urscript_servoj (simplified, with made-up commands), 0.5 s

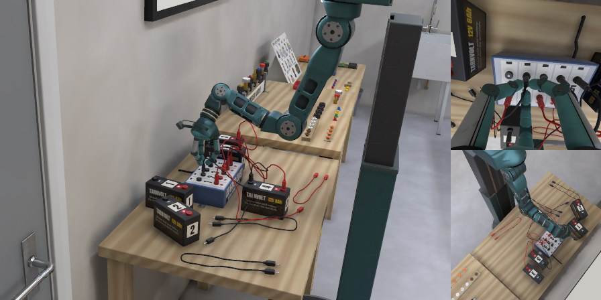R joints 4 11 100 37 -93 120, 466 40 129, 0 0 -100, -43 -90 0, 13, tips 0 -13 153, 13 8 152, -13 8 152. Torso joints 791. Base. Camera -56 1632 888, 25 -89 -39, -95 -30 6
servoj([0.0686, 0.1925, 1.7497, 0.6462, -1.6272, 2.0906])
rq_move(233)
set_thumb([0.000, -0.013, 0.153])
set_index([0.013, 0.008, 0.152])
set_middle([-0.013, 0.008, 0.152])
set_torso([0.791])
set_base([0.000, 0.000, 0.0000])

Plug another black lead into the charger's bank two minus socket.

servoj([0.0689, 0.1922, 1.7435, 0.6465, -1.6228, 2.0872])
rq_move(255)
set_thumb([0.000, -0.004, 0.153])
set_index([0.005, 0.003, 0.153])
set_middle([-0.006, 0.003, 0.153])
set_base([0.000, 0.000, 0.0001])
